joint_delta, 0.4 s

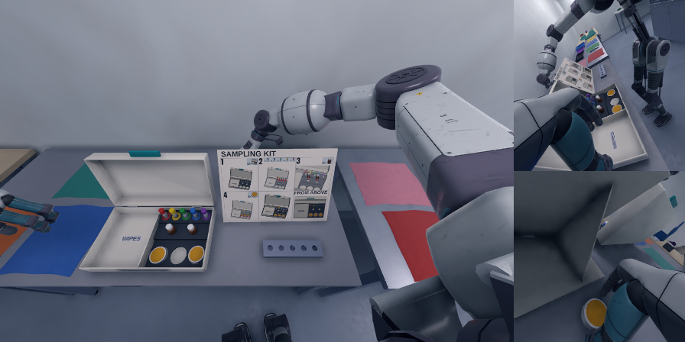R joints 98 35 -117 80 135 -51 -88, 671 -108 30, 1 -1 -100, -32 95 -1, 46, tips 21 13 153, 22 103 155, 8 54 93. L joints 115 94 -107 108 125 -81 -83, 434 501 255, 0 0 -100, 6 100 0, 58, tips 21 -19 154, 30 -97 155, 6 -97 155. Torso joints 547. Base. Head -14 50. Camera 132 -19 672, 62 -15 -77, -24 -97 0

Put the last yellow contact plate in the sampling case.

R497499501498499501499499t500499500i500500500m500500500 L500500500500500500500499t500500500m500500500 B500500500 E500500
